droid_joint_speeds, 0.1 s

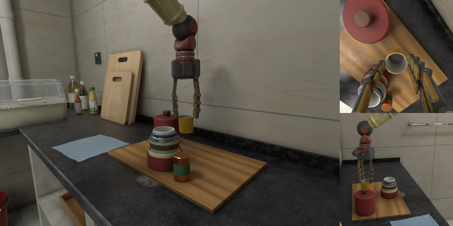R joints 10 45 18 62 -1 53 124, 769 -131 149, 2 -1 -100, 72 -69 2, 54. Torso joints 258. Camera 222 -541 281, 73 65 -19, 66 -75 -1

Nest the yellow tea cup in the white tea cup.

[0.11, -0.67, 0.18, 0.62, -0.01, -0.18, 0.20, 0.62, 0.000]
